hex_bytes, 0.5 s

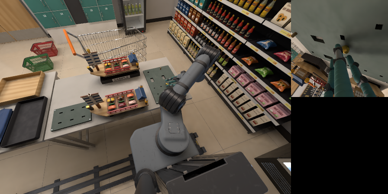R 218 776 642, -54 74 40, 59 67 -44, 39. Base. Camera 816, 0 85 53, 100 0 0

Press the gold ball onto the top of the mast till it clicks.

802864870800800800B13800800800
